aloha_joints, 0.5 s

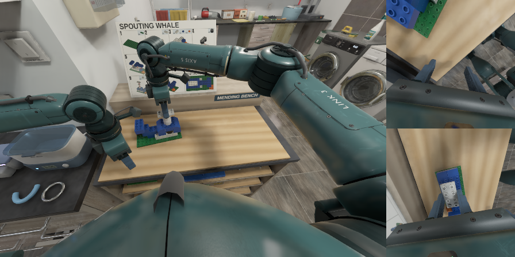R joints 95 2 -91 67 -85 91 -32, 500 46 138, 0 -1 -100, -99 -14 0, 31. L joints 93 52 -96 129 89 -86 17, 345 175 94, 0 0 -100, -86 -51 0, 70. Torso joints 399. Base. Head -7 48. Camera 107 -10 465, 66 -9 -74, -13 -99 0
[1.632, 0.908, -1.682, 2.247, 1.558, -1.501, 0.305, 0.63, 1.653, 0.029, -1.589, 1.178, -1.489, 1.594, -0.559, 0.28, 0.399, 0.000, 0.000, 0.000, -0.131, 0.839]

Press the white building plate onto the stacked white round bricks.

[1.632, 0.908, -1.682, 2.247, 1.558, -1.501, 0.304, 0.63, 1.642, 0.032, -1.595, 1.182, -1.498, 1.583, -0.566, 0.00, 0.399, 0.000, 0.000, 0.000, -0.130, 0.838]
